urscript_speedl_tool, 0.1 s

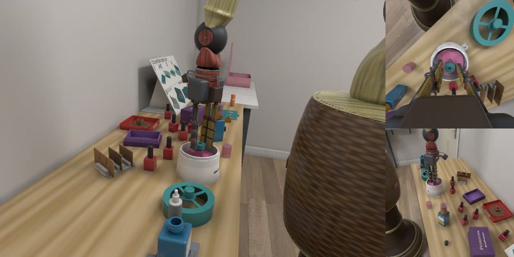R 42 275 655, -1 100 1, -73 0 -68, 37. Base. Camera 382, 2 34 94, 100 -7 0

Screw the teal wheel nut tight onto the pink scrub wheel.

speedl(in_tool([0.000, 0.000, 0.000, 0.00, 0.00, 0.00]), a=5)
rq_move(255)
set_base([0.000, 0.000, 0.00])
